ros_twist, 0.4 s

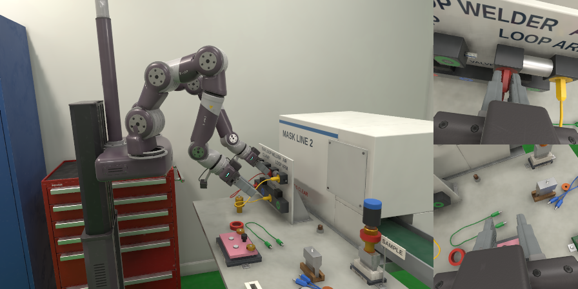R 381 -286 241, 74 -9 -67, -13 -99 -1, 33. L 558 35 203, 72 0 -69, 0 -100 0, 15. Base. Camera 69 -1228 594, 21 96 -19, 98 -22 -3

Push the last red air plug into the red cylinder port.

right_twist: {linear: {x: 0.006, y: 0.000, z: -0.002}, angular: {x: 0.00, y: 0.01, z: 0.00}}
right_gripper: {position: 0.033}
left_twist: {linear: {x: -0.025, y: 0.001, z: -0.010}, angular: {x: -0.01, y: 0.05, z: -0.01}}
left_gripper: {position: 0.000}
cmd_vel: {linear: {x: 0.001, y: 0.000}, angular: {z: 0.000}}
